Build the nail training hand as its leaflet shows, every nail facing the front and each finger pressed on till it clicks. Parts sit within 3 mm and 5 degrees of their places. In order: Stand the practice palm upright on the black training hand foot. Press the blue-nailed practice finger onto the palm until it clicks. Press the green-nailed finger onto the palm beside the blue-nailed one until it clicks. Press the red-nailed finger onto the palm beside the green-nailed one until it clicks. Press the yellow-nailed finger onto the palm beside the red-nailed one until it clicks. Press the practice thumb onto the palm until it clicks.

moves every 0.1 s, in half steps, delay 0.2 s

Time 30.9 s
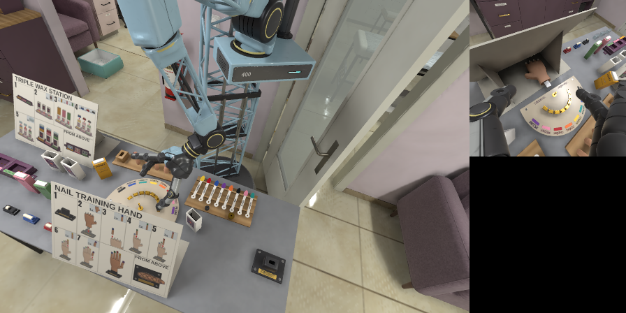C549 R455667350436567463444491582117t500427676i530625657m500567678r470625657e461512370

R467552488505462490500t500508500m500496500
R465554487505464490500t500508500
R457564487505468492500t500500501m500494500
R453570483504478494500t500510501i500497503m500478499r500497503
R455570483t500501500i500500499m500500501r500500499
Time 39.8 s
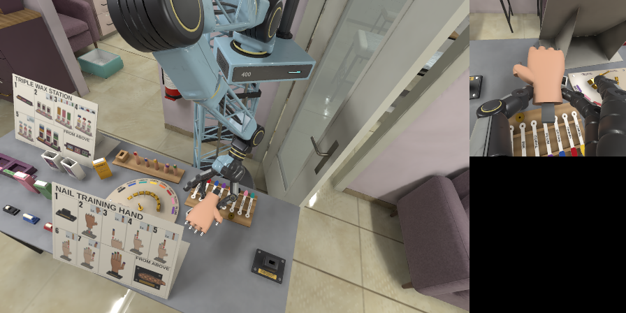C549 R509678348463574444413494549046t500464675i530595676m500532677r470595676e476534352

R567522439496492500500
R553528434
R539532425498494502500
R526538420498494502500
R514542421498494500500
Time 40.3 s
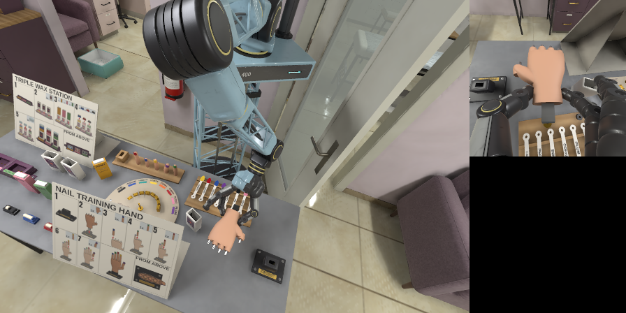C549 R527683334465572440411495545046t500464675i530595676m500532677r470595676e490540346

R507548426496494500500
R505556436496494500500
R505562454e507556492
R504562468e504558494
R501562484e506558494
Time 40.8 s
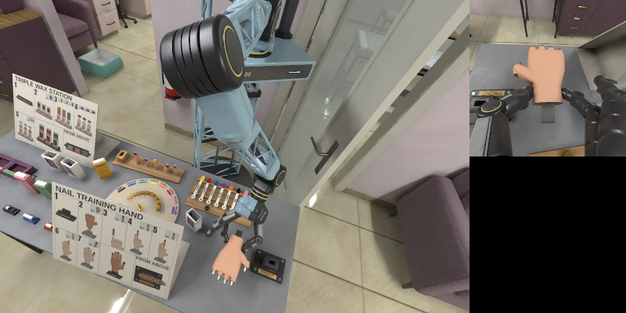C549 R531693316467571438409494541046t500464675i530595676m500532677r470595676e495547343

R500560494e506558496
R502546500
R500532502
R500516500
R500516502
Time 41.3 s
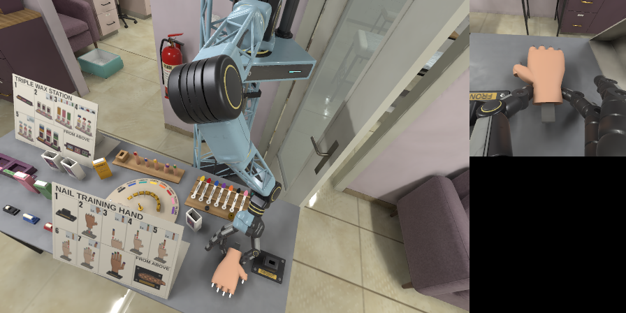C549 R532709310468571437409494541046t500464675i530595676m500532677r470595676e497562341

R500510500
hold
hold
hold
R498500502
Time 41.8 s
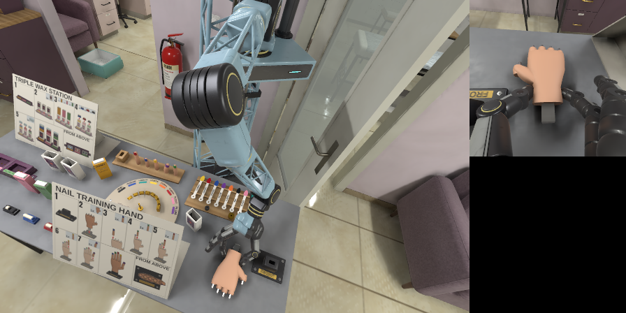C549 R532713310467571437409493540046t500464675i530595676m500532677r470596676e498564341

R498498502t500519495m500474492
Rt500507499m500491498r500499500
Rt500499500m500500501r500501500
Rm500500499r500501500
Rt500499500m500500499
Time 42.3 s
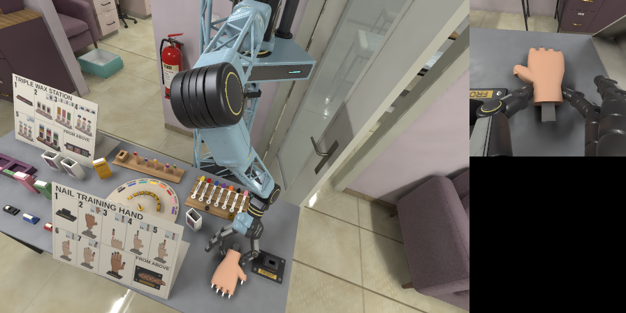C549 R532713310467571437409494540048t500463675i530595676m500534678r470595676e498564341

Rm500500499
Rt500497500m500502500r500499500
Rt500493500i500510495m500507500r500506497
Rt500489500i500519490m500511501r500521487
Rt500493500i500519489m500508500
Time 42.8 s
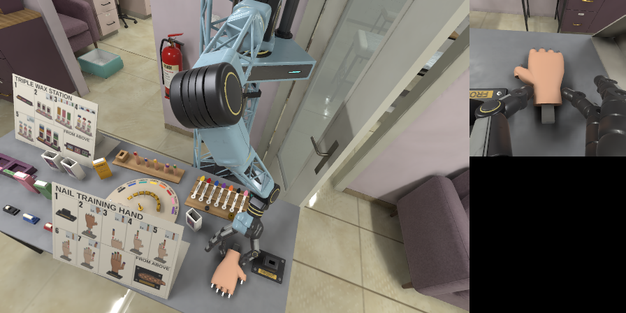C549 R532713310468571437409494540052t500461676i530595676m500536677r470596676e498564341

Ri500515490r500519487
Ri500511491m500501500r500512491
R500500500502500500500i500510492
R500498500506500498500i500505496
R500496498512500495500i500503497r500501499
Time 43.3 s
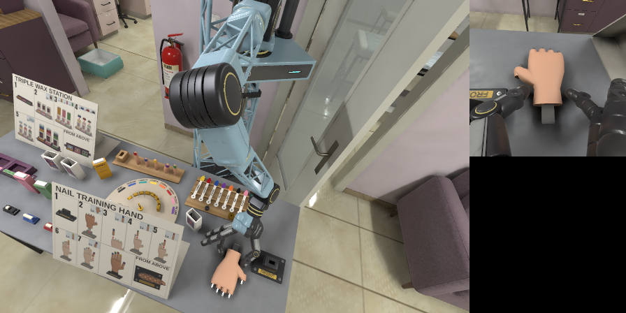C549 R532713310468571437409495540069t500453676i530620661m500545678r470623659e497564341

R498496496519500491500
R498494496527500488500i500502498
R498494496533498486500i500504496
R498492494535498484500r500502498
R496494496537498485500
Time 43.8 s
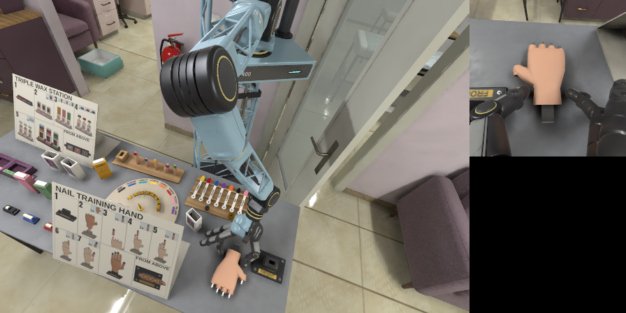C549 R532713310473581448408495540070t500453676i530621660m500545678r470623658e494557342

R498494496539500483500
R498494494537500485500e508448505
R498494494533500484500e506462504
R498496496531498486500e494480506
R499494492529498488500e475498508
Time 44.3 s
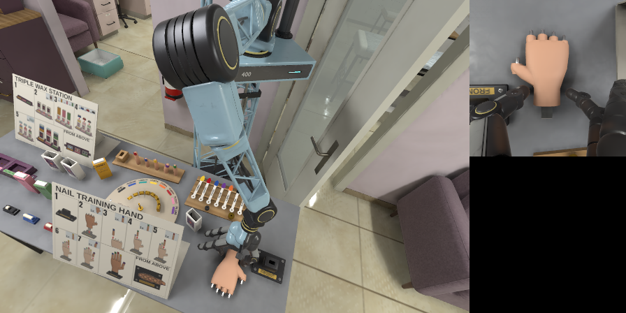C549 R531712309485596475407495537070t500453676i530622660m500545678r470623659e492543344

R500496494529500488500e459516511
R498498494529500488500e437538518
R498498494531500486500
R496498494533498484500
R498498494535498484500
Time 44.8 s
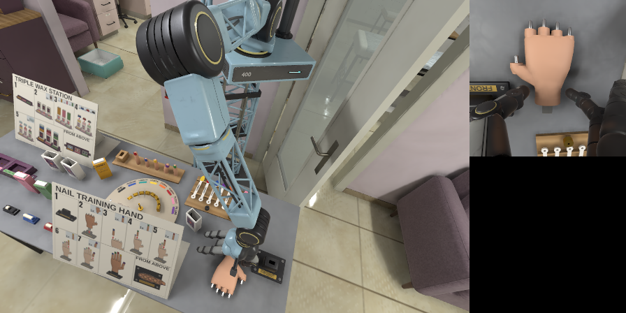C549 R531711308495600499407496536070t500453676i530622660m500545678r470623659e485544347

R500500496535498484500
R500500496533500484500
R498500496527500488500
R498500498519500491500
R502500498512498495500
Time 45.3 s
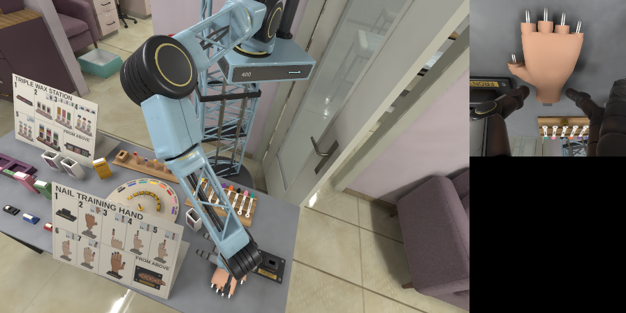C549 R531710307509596528406499535070t500453676i530622660m500545678r470623659e472561351

R500500500
hold
hold
hold
R500506502500502498500i500503497r500502498
R500514502t500506500i500502498m500491499r500501499
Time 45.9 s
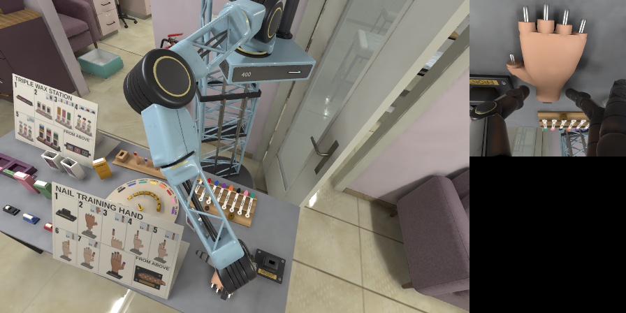C549 R531710307511593535406499534070t500453676i530622660m500545678r470623659e472568352

R498518504502502498500t500501500i500503497m500499500r500502498
R498516502t500505500i500503497m500494500r500502498
R500512502t500501500m500502500r500504496
Rm500501500
Rt500499500i500503497
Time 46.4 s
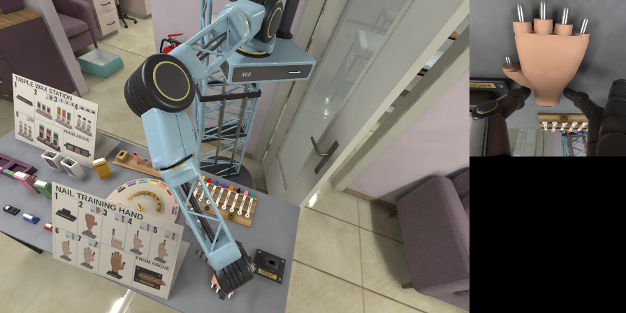C549 R531713308513593536406500535063t500455676i530620661m500541678r470622660e471571352

Rt500502500i500505496m500498500r500503497
Rt500505500m500494500
Rt500509500m500491500
Rt500505500m500496500
Rt500505500m500496500
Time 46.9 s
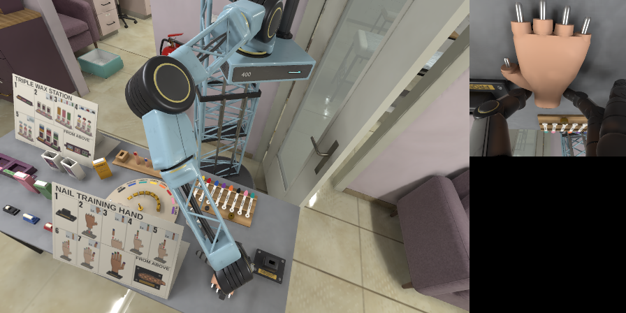C549 R531714308513593535406500535057t500458676i530622660m500538678r470621660e472571352

Rt500505499m500493499
Rt500516496i500498501m500475493r500500499
Rt500527491i500495504m500460484r500497503
Rt500530490i500492506m500456481r500494505
Ri500494505m500457482r500494505
Rt500528491i500496503m500459483r500493505
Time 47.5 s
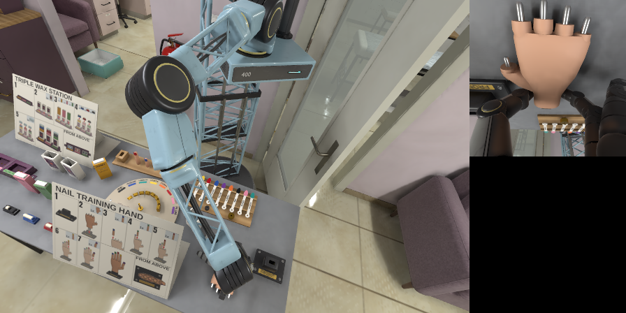C549 R531714308513593535406500535046t500464675i530616664m500533677r470617663e472571352

Rt500526492i500498501m500461485r500494504
Rt500525493i500498501m500462486r500496503
Ri500498501m500463486r500495503
R500492500t500524493i500495503m500464487
R500482500t500523493i500494503m500465487r500498501
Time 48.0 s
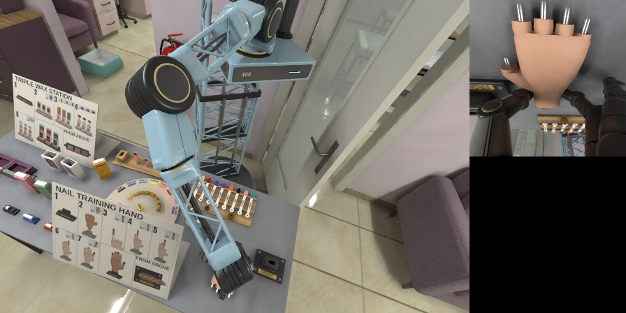C549 R531714308513593536406500535046t500464675i530608670m500533677r470609669e472571352

R500470500i500495503r500497501
R500462500i500496502r500497502
R500460500i500496502r500496502
R498464500r500496502
R500476502i500497501r500498501
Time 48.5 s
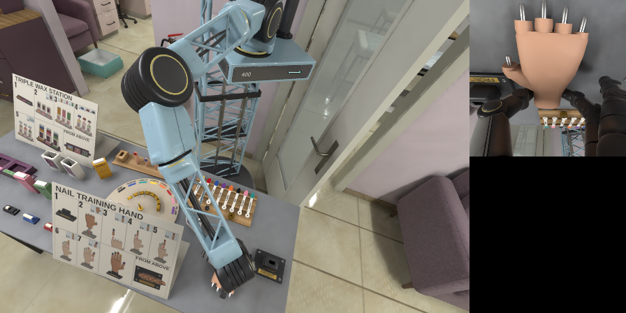C549 R531708308513593535406500535046t500464675i530602673m500533677r470603673e470567352

R500488500i500497501r500497501
Ri500497501
Ri500497501
R500498500r500497501
hold
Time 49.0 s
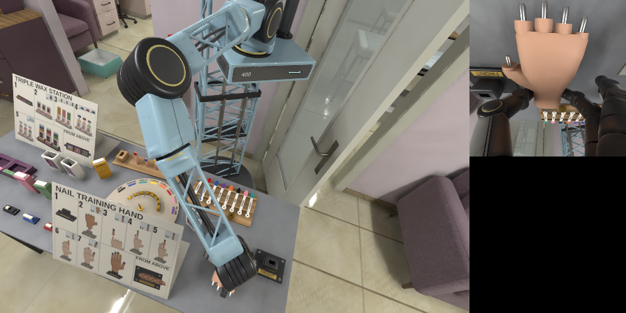C549 R531704308513593536406500535046t500464675i530596675m500533677r470598675e469564353

R502494500494500502500
R504488500488500503500
R504480502479500507500
R508474503473500510500
R510468503467500512500
R512468503463500513500
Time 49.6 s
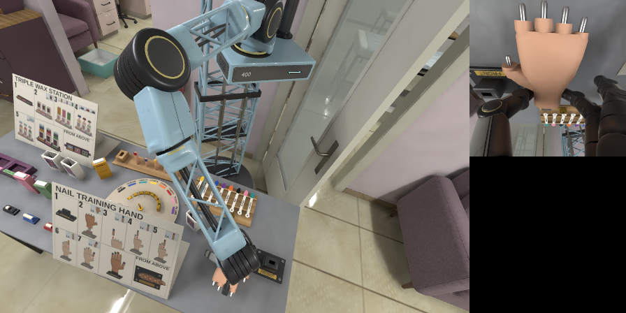C549 R531702308511595529406500535046t500464675i530595676m500533677r470595676e469558353

R512470505461500513500
R514472505463498513500
R512476505467498512500
R510478505471500510500
R510482505473500510500
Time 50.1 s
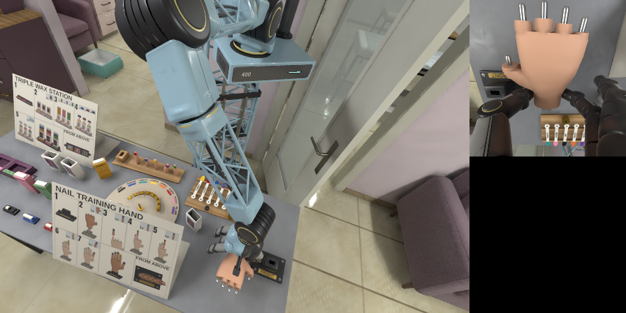C549 R534695308500600498406500534046t500464675i530595676m500533677r470595676e480533351

R510484503471500510500
R512486503471500510500
R514484503469500510500
R516482501465500512500
R522482502461500513500
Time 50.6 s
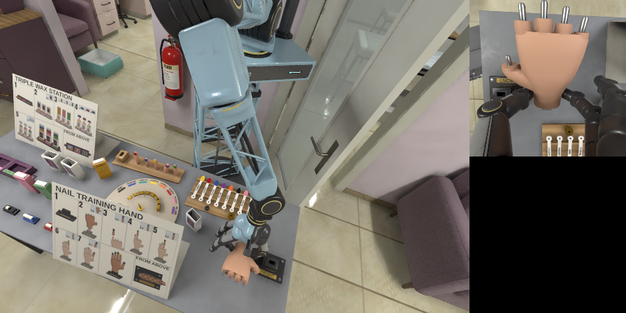C549 R536691308491596474406500534046t500464675i530595676m500533677r470595676e490524350

R528482502461500515500
R530484502461500515500
R530488504459500513500
R530494504459500513500
R532498504459500515500
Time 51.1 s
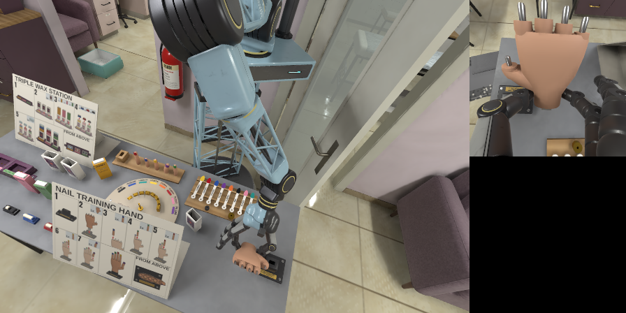C549 R542686308481583447406500533046t500464675i530595676m500533677r470595676e493531346

R534502504461502515500
R536504505459502515500
R534506502459500515500
R534506502459500515500
R530508502461502515500
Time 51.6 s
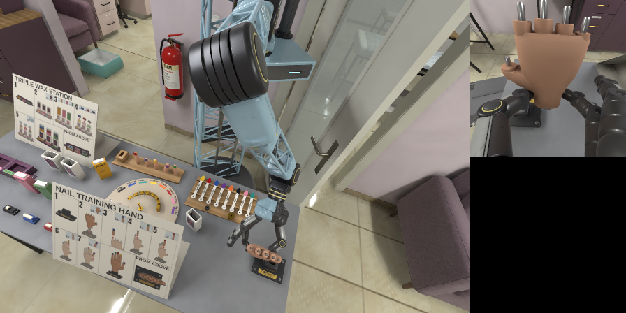C549 R550685308473558423406500533046t500464675i530595676m500533677r470595676e508549340

R528508500463502513500
R534508498471500512500
R548510495483500507500
R555510494
R549510491
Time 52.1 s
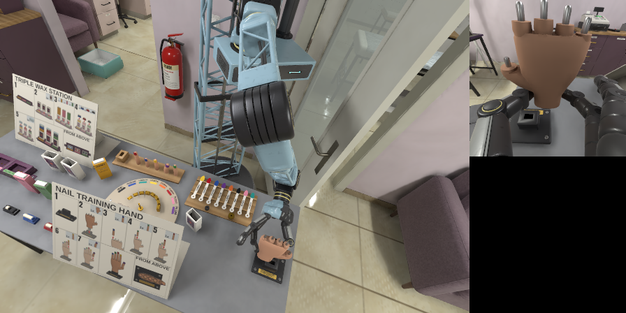C549 R558686308469529409405500532046t500464675i530595676m500533677r470595676e527569337

R532508494
R514504497
hold
hold
hold
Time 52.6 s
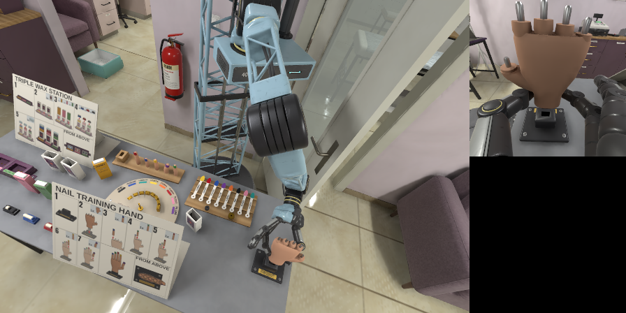C549 R568689306468526409406499533046t500464675i530595676m500533677r470595676e535574338

R500504500502500498500
R500510500506500498500
R500516500508500497500
R500516500508498497500
R500514500508498497500
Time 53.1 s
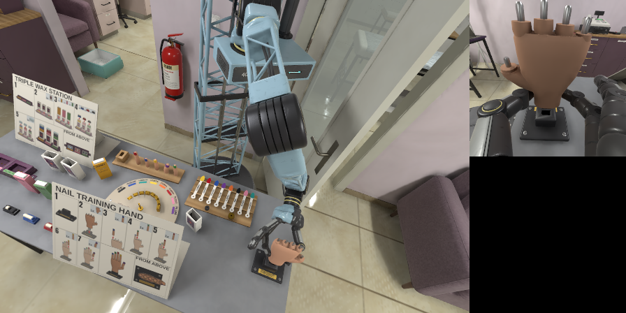C549 R568690306468528410406499533046t500464675i530595676m500533677r470595676e535574338

R500512500508500499500
R500506500504500498500
hold
R500500502
hold
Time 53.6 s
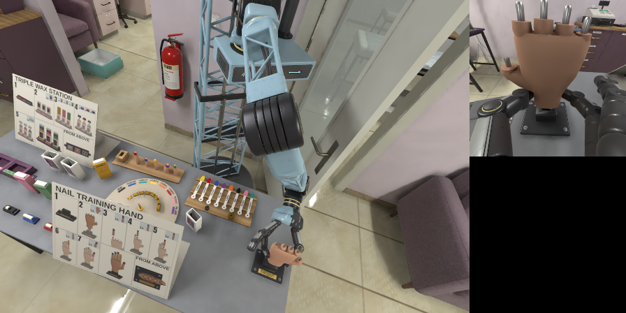C549 R568693306469534411405499532046t500464675i530595676m500533677r470595676e533573338

hold
R500500500
R500502500
R500506500
R500508500
R500510500
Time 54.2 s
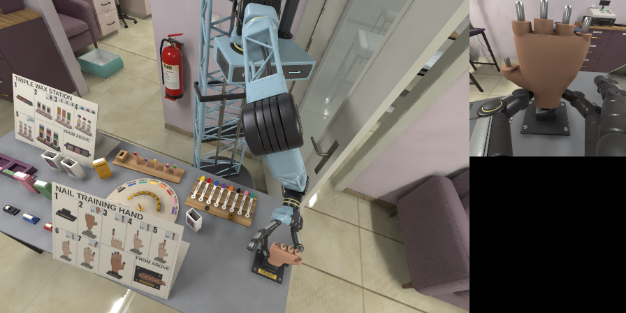C549 R568694306470534411405500532046t500464675i530595676m500533677r470595676e533574338

R500510500
R500510502
R500510502
hold
hold
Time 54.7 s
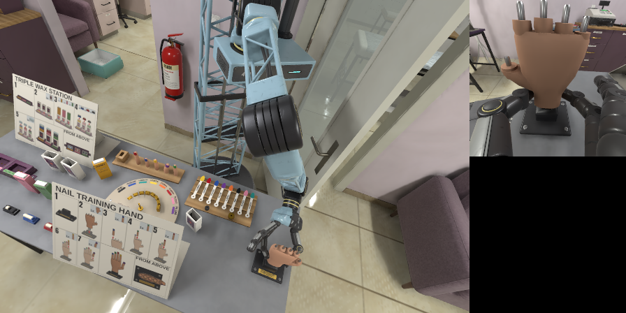C549 R568695306470533411405500532046t500464675i530595676m500533677r470595676e533575338

R498502502
R498496502
R498494500
hold
R500500500
R500506500
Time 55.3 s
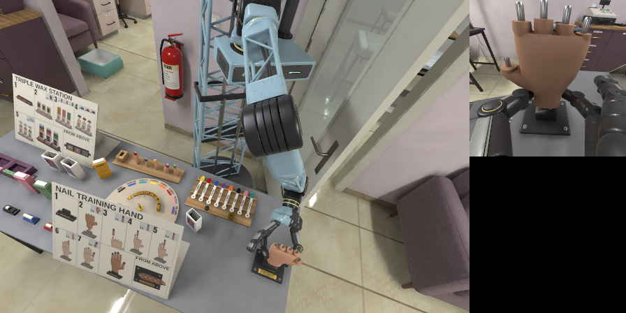C549 R568694306470534411405500532046t500464675i530595676m500533677r470595676e533574338

R500508500
R500508500
R500506502
hold
R500500500
